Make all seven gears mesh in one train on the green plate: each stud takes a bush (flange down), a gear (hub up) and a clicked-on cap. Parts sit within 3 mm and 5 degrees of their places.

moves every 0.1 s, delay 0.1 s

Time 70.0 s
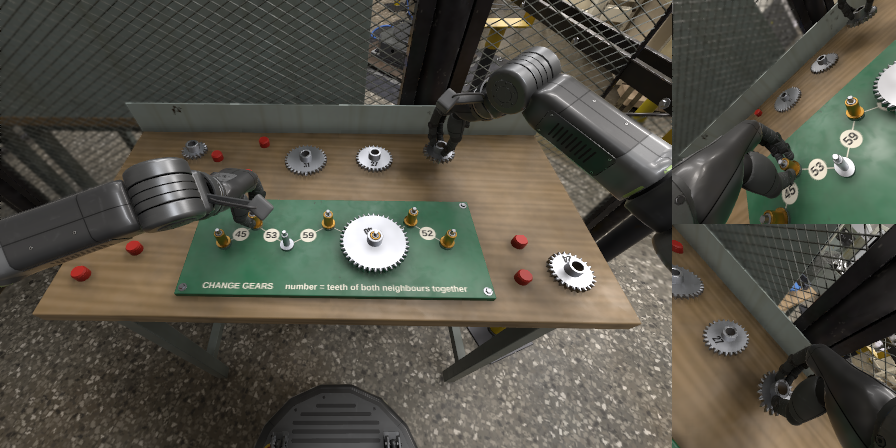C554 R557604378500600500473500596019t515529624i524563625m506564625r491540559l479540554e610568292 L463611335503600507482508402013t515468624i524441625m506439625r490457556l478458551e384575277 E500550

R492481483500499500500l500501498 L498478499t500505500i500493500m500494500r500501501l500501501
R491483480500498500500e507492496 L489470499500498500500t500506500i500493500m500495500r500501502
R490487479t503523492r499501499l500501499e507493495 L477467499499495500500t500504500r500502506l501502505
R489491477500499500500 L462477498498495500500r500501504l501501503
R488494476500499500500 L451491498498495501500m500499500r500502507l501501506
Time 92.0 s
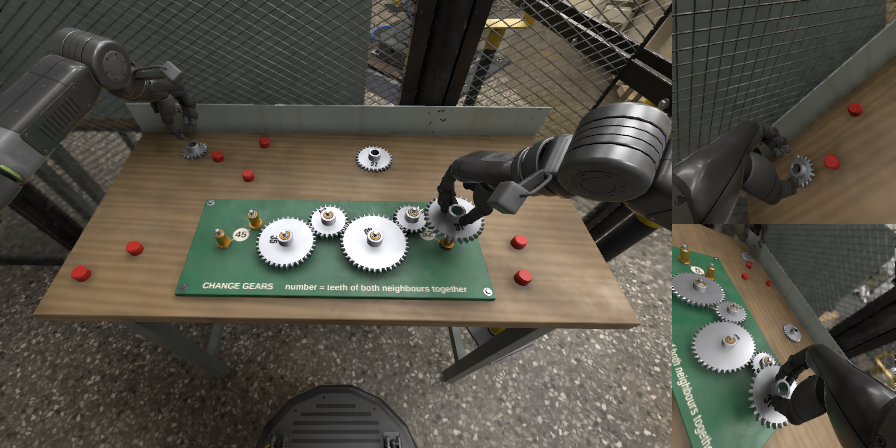C554 R552598325500600500451500587019t514529624i523563626m505564625r489543556l478542551e632563264 L417606391500600500491500400035t515478624i524428625m506428625r490459566l478461560e394567291 E500550

R503506497 L499512501
hold
hold
hold
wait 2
R499498499 L499499499
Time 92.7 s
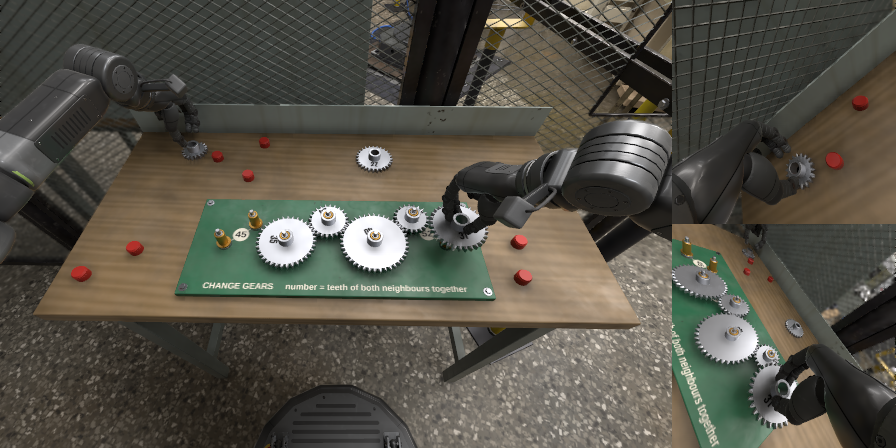C554 R553601325500600500451500587019t514529624i523563626m505564625r489543556l478542551e632563263 L417610391500600500491500400035t515478624i524428625m506428625r490459566l478461560e394568291 E500550

R498498499
hold
hold
hold
R499499499500504501500 L500504498
R499501499500508501500 L500509498
